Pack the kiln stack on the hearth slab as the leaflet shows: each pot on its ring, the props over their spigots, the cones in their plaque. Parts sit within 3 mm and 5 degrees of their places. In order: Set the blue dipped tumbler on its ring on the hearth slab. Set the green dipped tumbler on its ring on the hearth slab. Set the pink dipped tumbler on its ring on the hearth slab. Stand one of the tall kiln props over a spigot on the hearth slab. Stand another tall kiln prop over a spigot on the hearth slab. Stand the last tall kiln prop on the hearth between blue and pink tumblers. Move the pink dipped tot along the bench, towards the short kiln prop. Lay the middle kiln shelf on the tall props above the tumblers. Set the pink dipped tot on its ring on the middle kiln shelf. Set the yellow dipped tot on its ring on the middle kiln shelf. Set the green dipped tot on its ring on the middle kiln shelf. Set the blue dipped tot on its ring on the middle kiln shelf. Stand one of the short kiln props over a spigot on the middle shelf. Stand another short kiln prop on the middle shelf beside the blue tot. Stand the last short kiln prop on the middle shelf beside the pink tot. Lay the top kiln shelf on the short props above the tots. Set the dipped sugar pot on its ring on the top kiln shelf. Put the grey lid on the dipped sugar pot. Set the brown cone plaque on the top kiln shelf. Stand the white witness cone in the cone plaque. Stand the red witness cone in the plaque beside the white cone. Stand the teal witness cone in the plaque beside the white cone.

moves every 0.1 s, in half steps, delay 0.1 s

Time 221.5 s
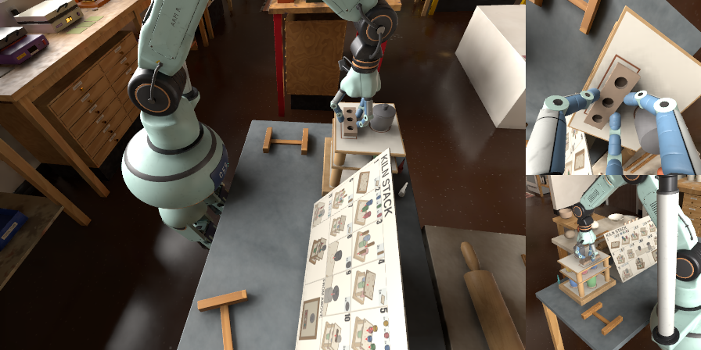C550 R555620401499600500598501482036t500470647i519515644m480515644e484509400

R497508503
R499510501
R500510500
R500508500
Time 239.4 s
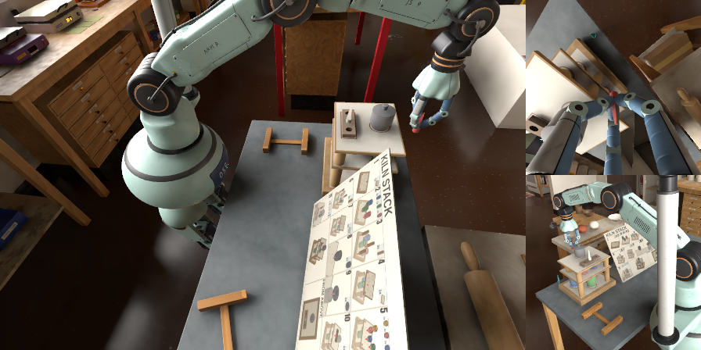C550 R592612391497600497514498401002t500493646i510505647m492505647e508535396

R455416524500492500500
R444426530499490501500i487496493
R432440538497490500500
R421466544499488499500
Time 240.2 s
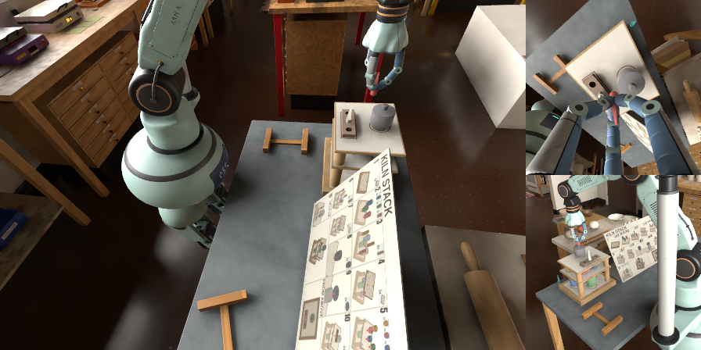C550 R561598407501600494530494405002t500493646i510506646m492505647e479505403

R451560526500492500500
R476560513
R490550507501498501500
R496534502
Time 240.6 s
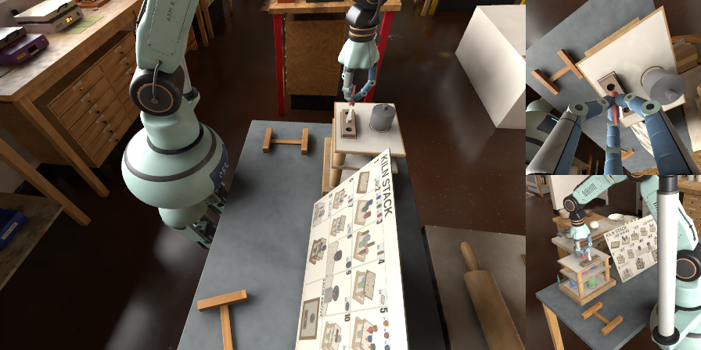C550 R554611411501600495534494406002t500493646i510506646m492505647e478505405

R499520499
R500510500
R500506500
R500502500
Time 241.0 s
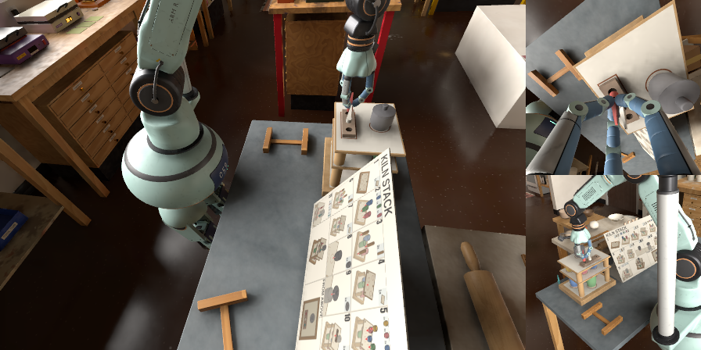C550 R554614411501600495534495406002t500493646i510506646m492505647e480506405

hold
hold
R499500501500496500500
R497502500500488500500
R497504500500488500500
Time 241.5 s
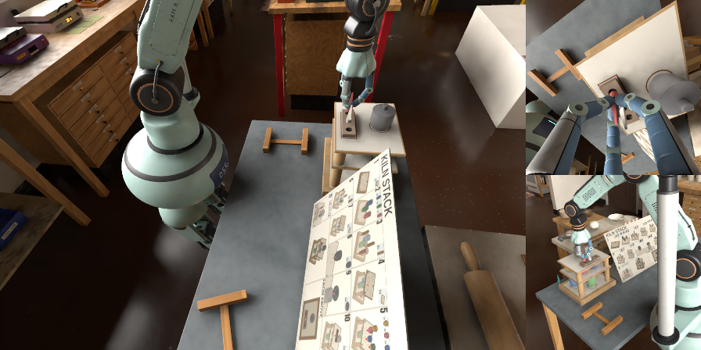C550 R553614411501600495538495408002t500493646i510506646m492505647e479506405

hold
R500502500
R500506500
R500510500t500507497
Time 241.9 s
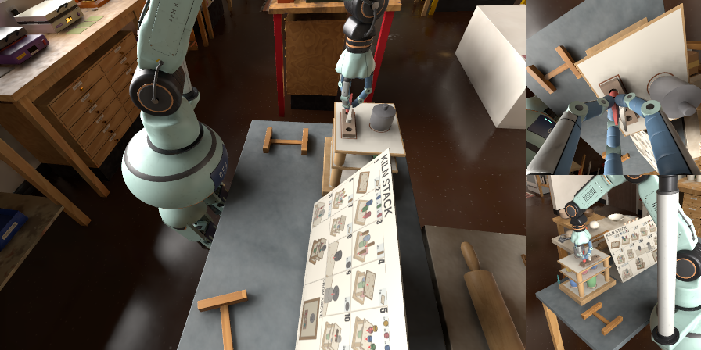C550 R553615411501600495540495409002t500493646i510506646m492505647e480506405

R500512500
R500512500
R500512500
R500512500
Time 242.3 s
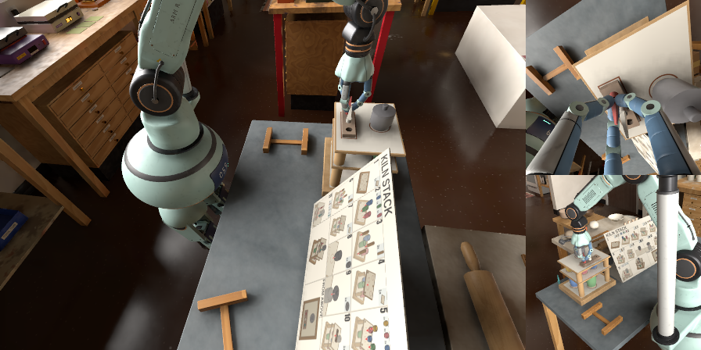C550 R553617411501600495540495409002t500493647i510506647m492505647e481507405

R500508500
R500500500
hold
hold
